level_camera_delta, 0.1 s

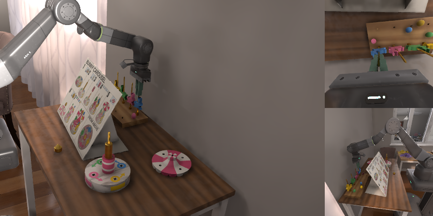R -47 625 1381, -1 100 0, -56 -1 83, 5. Base. Camera 1570, 5 45 89, 99 -10 0

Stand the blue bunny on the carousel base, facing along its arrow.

R502461493501506499495 B500500500
